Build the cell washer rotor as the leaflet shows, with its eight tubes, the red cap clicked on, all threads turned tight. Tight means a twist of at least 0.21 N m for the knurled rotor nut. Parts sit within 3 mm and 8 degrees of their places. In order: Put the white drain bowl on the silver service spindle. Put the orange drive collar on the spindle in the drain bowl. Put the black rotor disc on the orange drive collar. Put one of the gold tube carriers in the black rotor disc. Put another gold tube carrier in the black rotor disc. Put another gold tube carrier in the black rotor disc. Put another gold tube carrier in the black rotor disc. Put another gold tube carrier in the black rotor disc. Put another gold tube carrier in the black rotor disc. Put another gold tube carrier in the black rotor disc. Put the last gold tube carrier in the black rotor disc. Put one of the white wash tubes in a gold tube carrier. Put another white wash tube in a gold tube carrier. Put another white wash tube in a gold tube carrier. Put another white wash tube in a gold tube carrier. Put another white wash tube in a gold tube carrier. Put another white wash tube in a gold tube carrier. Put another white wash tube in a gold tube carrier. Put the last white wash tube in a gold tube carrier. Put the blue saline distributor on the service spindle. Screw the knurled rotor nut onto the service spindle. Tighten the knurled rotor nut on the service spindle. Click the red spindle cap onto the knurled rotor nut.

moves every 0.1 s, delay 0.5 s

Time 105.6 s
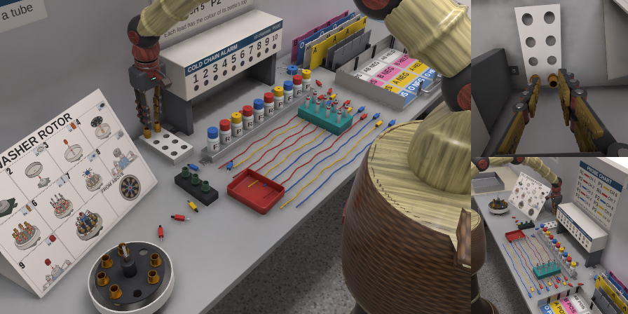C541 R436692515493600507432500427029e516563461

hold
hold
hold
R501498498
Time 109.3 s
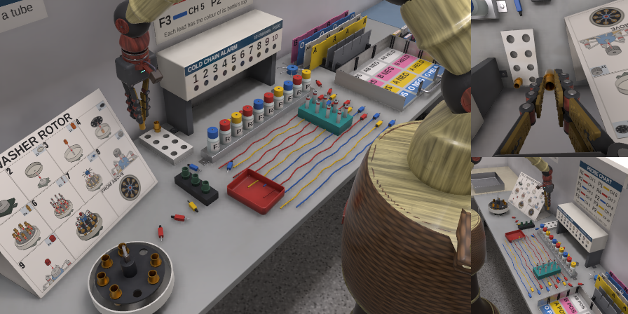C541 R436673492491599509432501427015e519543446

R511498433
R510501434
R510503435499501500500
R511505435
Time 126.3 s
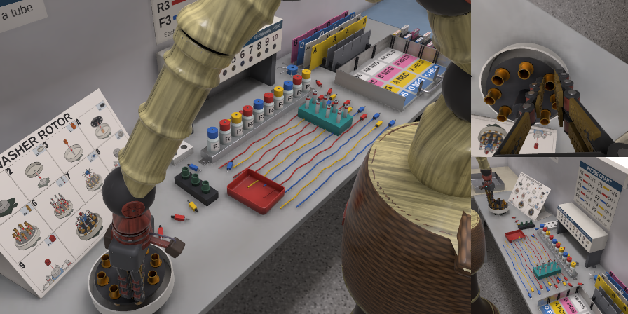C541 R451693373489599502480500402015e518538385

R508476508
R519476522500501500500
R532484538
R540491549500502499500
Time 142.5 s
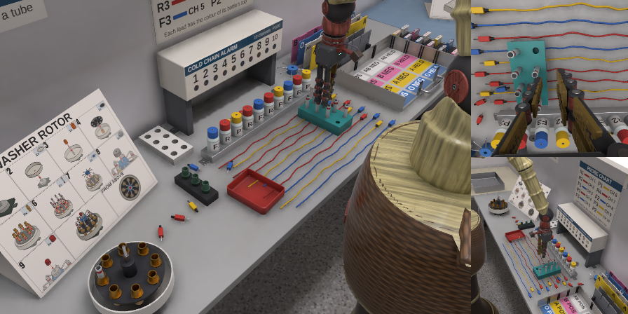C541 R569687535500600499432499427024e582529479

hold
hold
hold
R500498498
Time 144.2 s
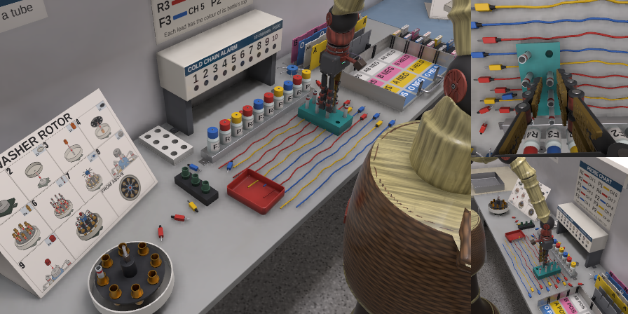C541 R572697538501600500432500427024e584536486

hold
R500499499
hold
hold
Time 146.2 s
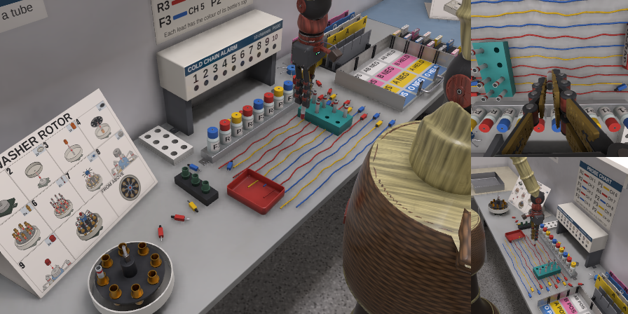C541 R546674511502600501432502427009e573517463

R453493450499500502500
R453493450
R454494451
R454495451
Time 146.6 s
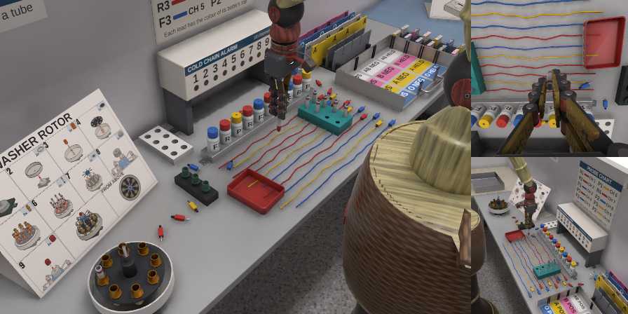C541 R527671491502600501432502427009e564513450

R454496451498500501500
R454496451
R454497451
R454497451
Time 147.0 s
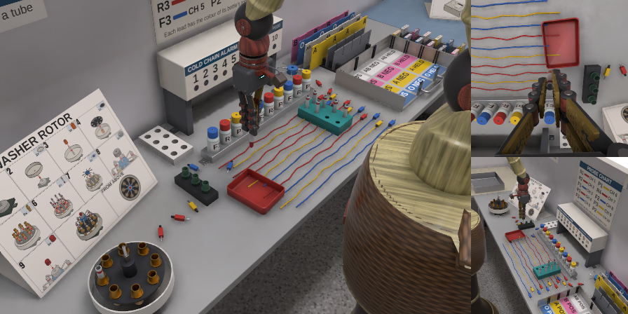C541 R508668471502600501432502427009e555511439

R454497451
R454498451
R454499451
R454498452
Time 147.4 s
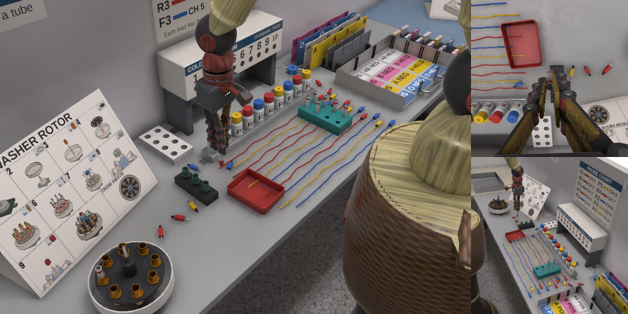C541 R489667451502600501432502427009e546512428

R454499452
R454500452
R455501452
R456502454
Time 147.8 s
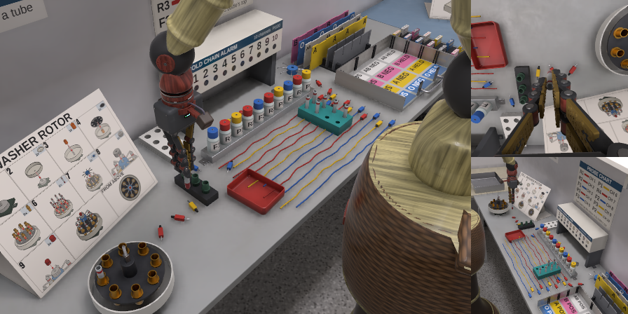C541 R470667431502600501432502427009e536516418

R460503457
R468503465
R477503475
R485504485
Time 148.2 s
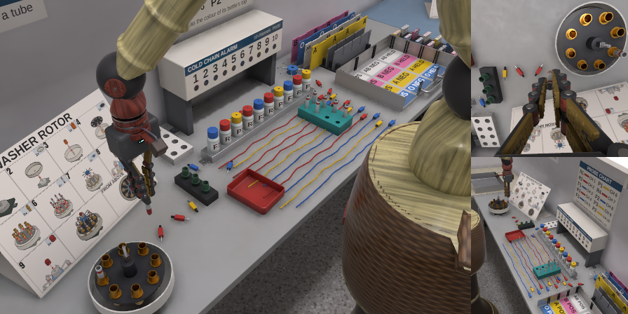C541 R450667411502600501432502427009e526523409

R492504491
R497504496
R500503499
R501501500
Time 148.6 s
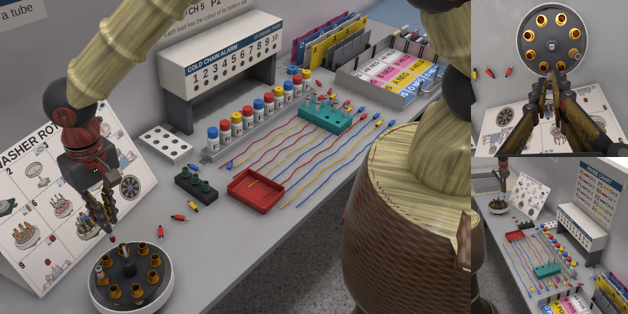C541 R435669394502600501432502427009e517532400

hold
hold
hold
hold
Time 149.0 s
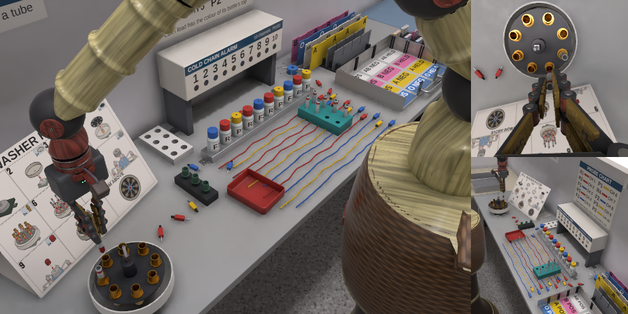C541 R431671391501600500432501427009e514536397

hold
R502498502
hold
Re493500501
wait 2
R503506500
R504513500
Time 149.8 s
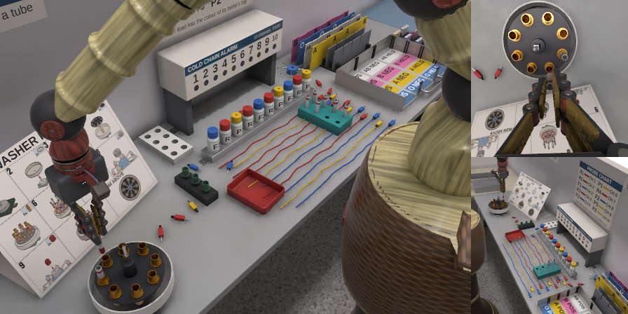C541 R431672391501600500432501427009e513536397

R504516500
R502514500
R501518501
R502524501
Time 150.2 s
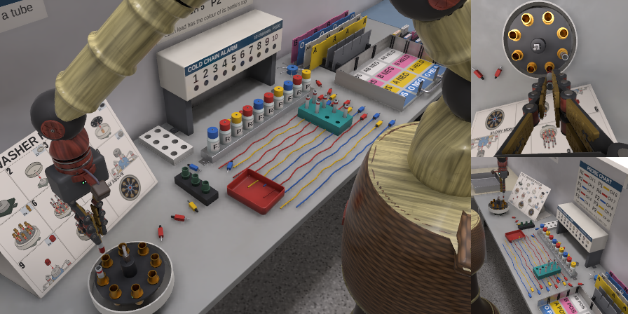C541 R431672391501600500432501427009e513536397

R502523501
R502516500500500501510
R502507500500500501509
hold
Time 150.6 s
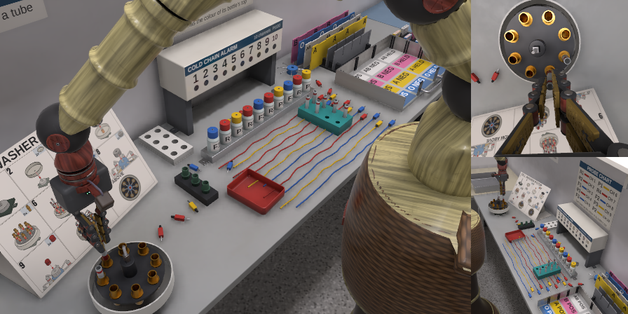C541 R432679391501600500432501427009e511539397

hold
hold
hold
hold
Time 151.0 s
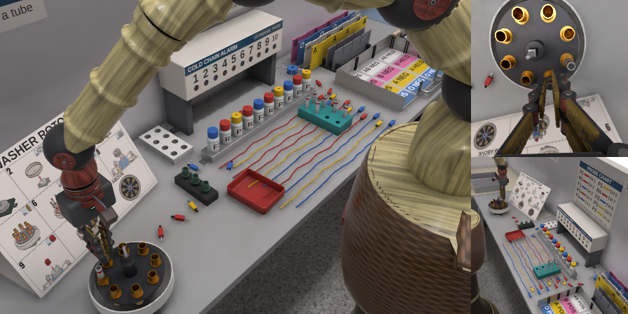C541 R432688391501600500432501427009e508545397

R501498501
R502496501
R503486502
R506475505500500500506
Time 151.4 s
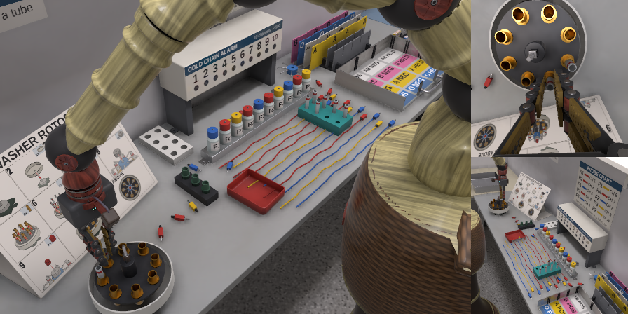C541 R432688391501600500432501427018e508545397

R517475520
R532483536
R542491547
R544494550
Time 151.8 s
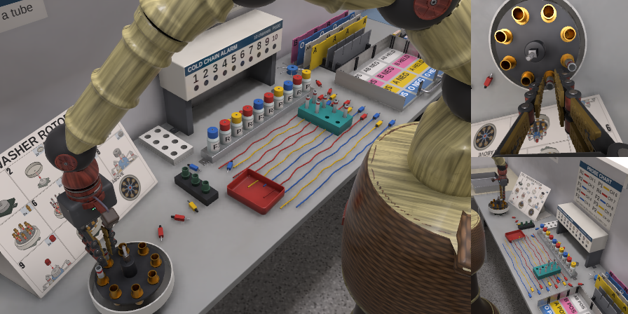C541 R432688391501600500432501427018e508545397

R545497551
R545498551
R545498551
R545498551
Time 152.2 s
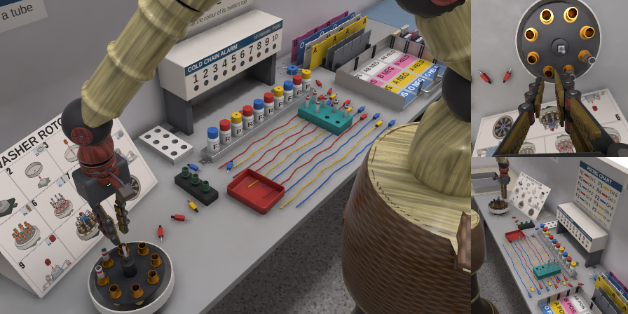C541 R440680401501600500432500427019e513536401

R545499551
R546499552
R546500552
R545500552
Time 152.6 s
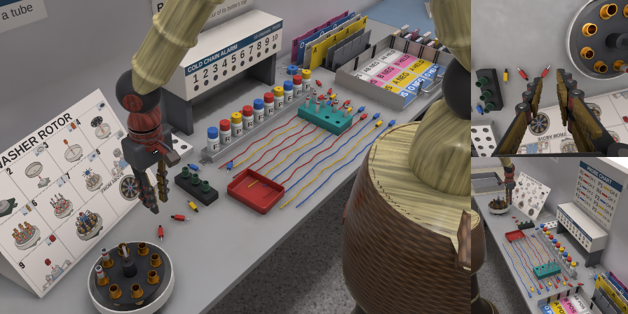C541 R458679422500600499432500427024e522528413

R545500551
R545500551
R545500552
R545501552
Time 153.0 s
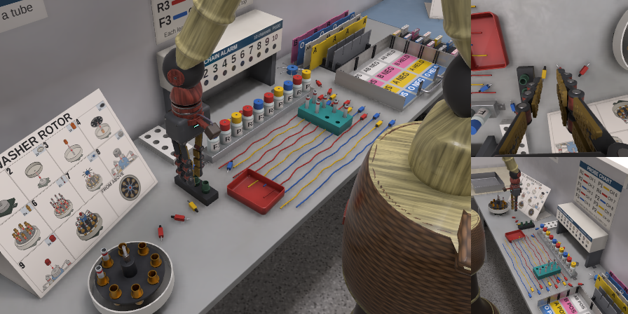C541 R477679443500600499432500427024e531522425

R545502552
R545502552
R546502551
R545501551
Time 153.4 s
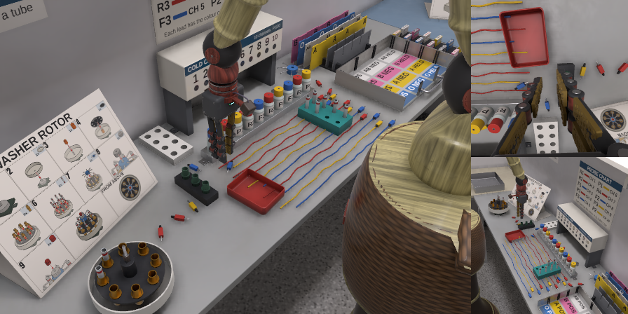C541 R495679464500600499432499427024e541520437

R545502551
R545502551
R545503551
R544503551
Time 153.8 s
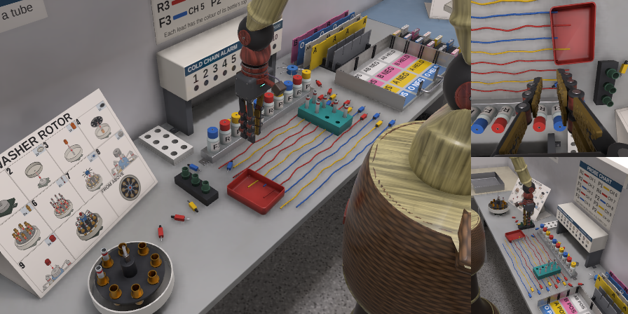C541 R513681485500600499432499427024e550520450

R545504550
R545504550502500498500
R544504551
R543505549
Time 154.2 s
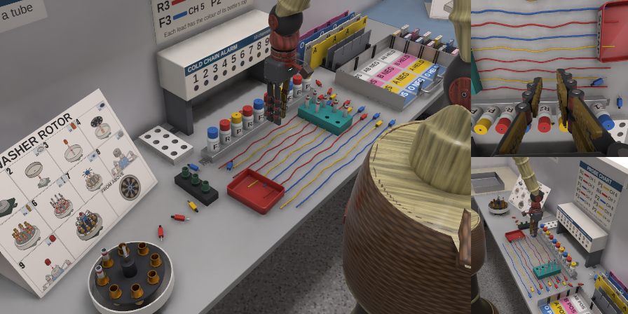C541 R531682506500600499432499427024e561522462

R538508544
R531509535
R519510521
R508509509
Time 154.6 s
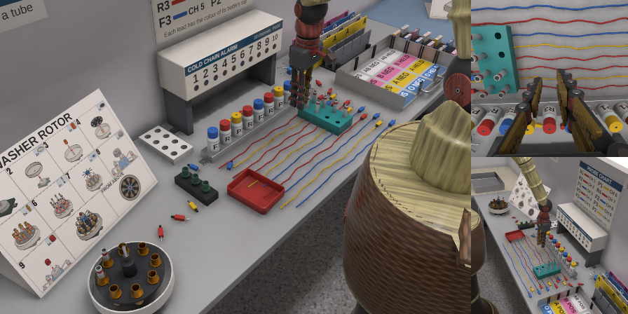C541 R550684527500600499432499427024e571526474

R501506501
R500501499
hold
Re499501508
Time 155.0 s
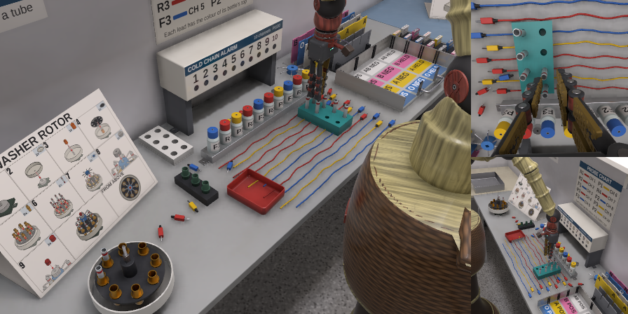C541 R564688544500600499432500427024e580533484

hold
hold
R499506498
R499514497
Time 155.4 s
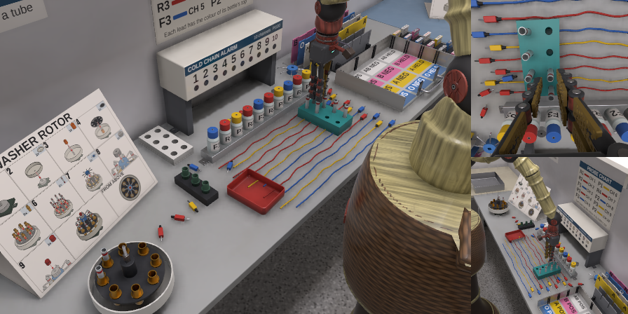C541 R565691545501600500432501427024e581536486

R499518497
R500515499500500500476
R501509499
R501502498
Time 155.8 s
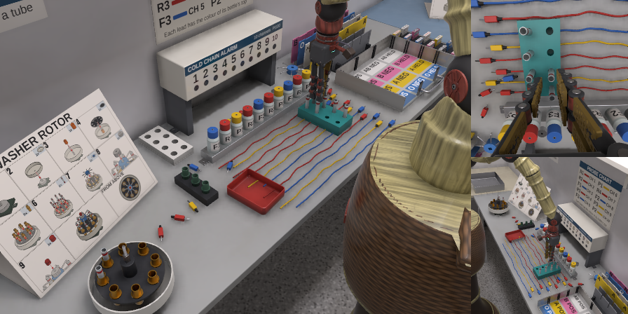C541 R565691546501600500432501427024e580535487

hold
hold
hold
hold
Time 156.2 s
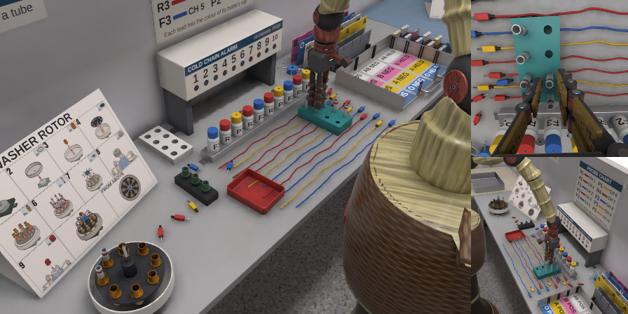C541 R564698545501600500432501427024e579540490

hold
hold
hold
R501497499
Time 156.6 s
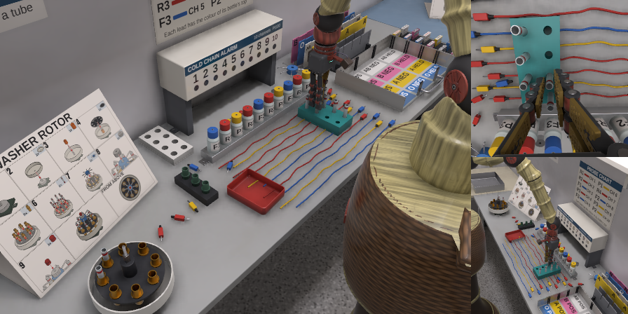C541 R565698545501600500432501427012e579541490

R501486499
R500473497
R495462492
R489461483
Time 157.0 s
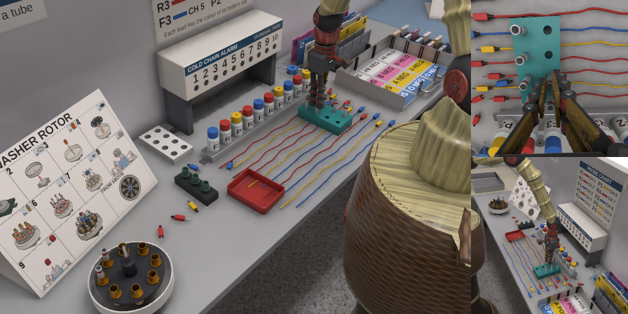C541 R565699545501600500432501427009e579541490

R479465469
R470471456
R465477449
R463481447499500501500
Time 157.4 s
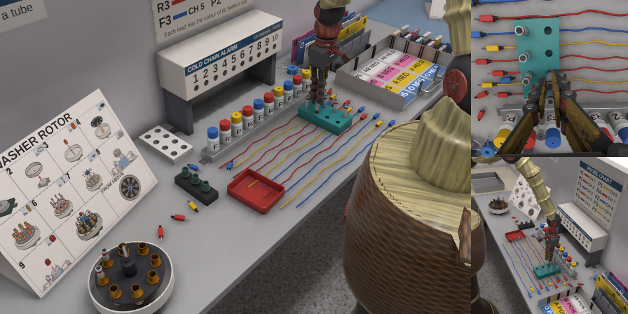C541 R564692545501600500432501427009e580537488

R463485446
R463487446
R463489446
R462490446
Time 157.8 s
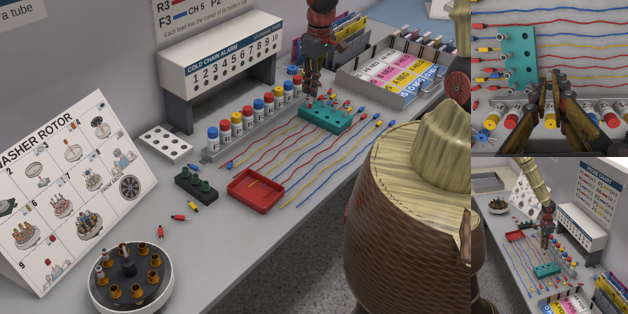C541 R555679531502600501432502427009e576525476

R462491445
R462492444
R462493444
R462493445
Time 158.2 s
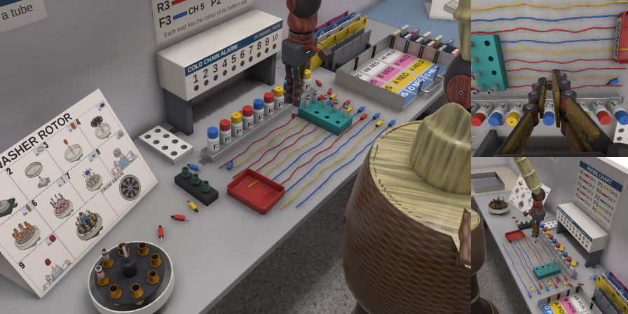C541 R539673509501600501432502427009e569516462

R462494445
R462495445
R462496445
R461496445
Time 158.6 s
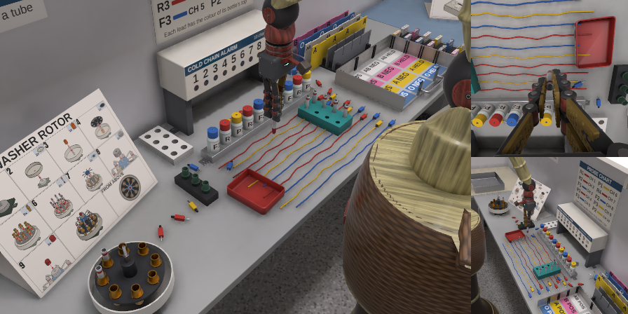C541 R524670487502600501432502427009e562511448

R461496445
R462497445
R462498445
R462498446
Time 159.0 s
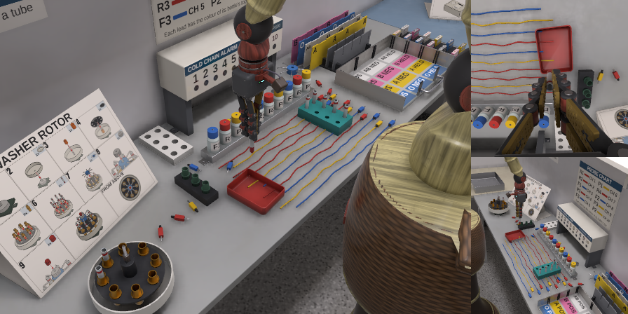C541 R508668465502600501432502427009e555509436

R462498446498500501500
R462499446
R462500446
R462501447
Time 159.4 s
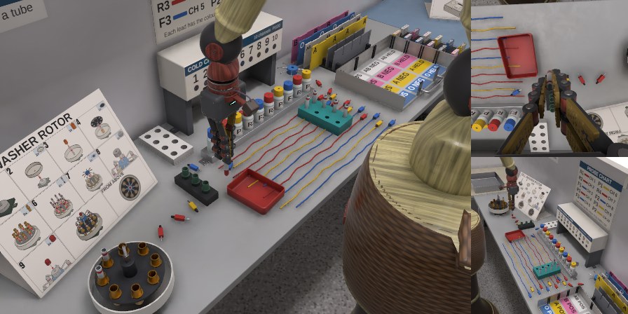C541 R492667442502600501432502427009e547510424

R463501448
R466502452
R474504462
R481504473
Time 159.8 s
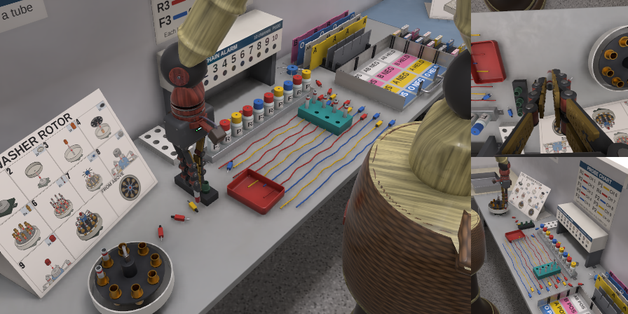C541 R477667419502600501432502427009e539513413

R488504483
R492504489
R497505495
R499503499
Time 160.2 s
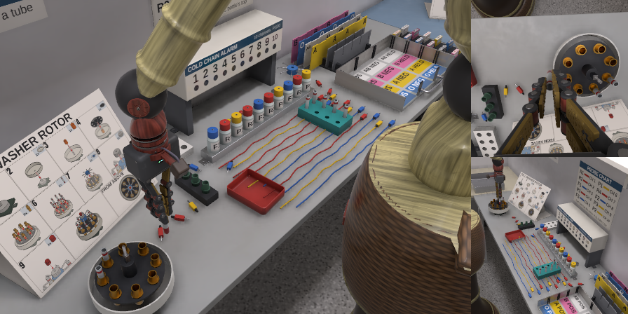C541 R462668399502600501432502427009e531518402

R501501500
hold
hold
Re494500499
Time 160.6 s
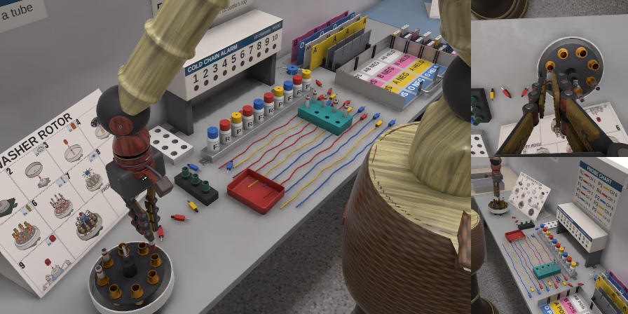C541 R457671392502600500432501427009e526522398

hold
hold
R503505501
R504512501
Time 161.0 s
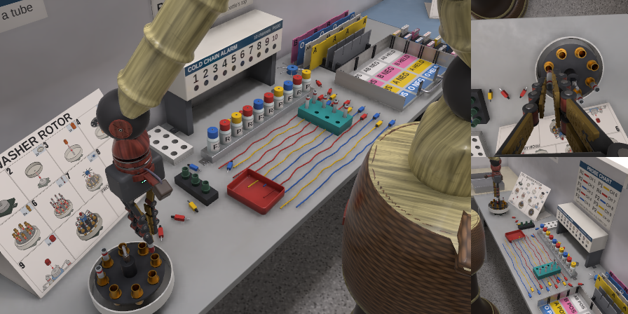C541 R457672392501600500432501427009e526523398

R504516501
R502514501500500501500
R502519501
R501524500
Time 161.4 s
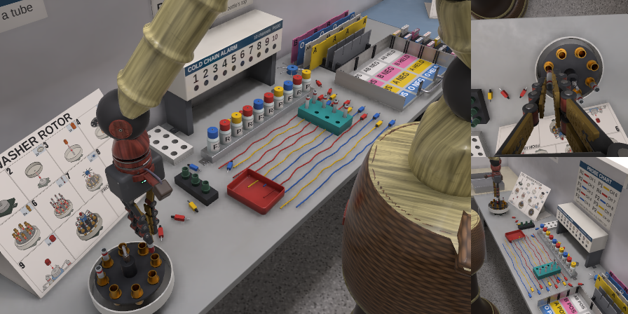C541 R457672391501600500432501427009e525523397

R502523500
R501516500500500501510
R501507501500500501509
R502501501
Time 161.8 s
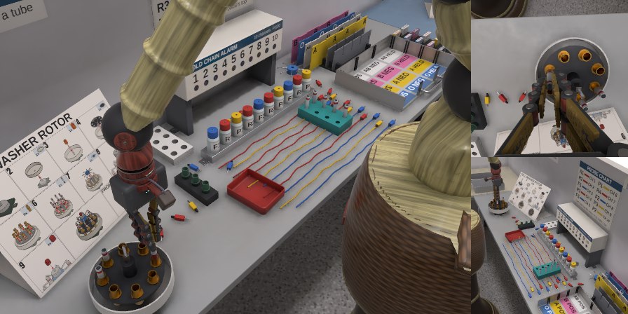C541 R457679392501600500432501427009e523526397

hold
hold
hold
R501496500
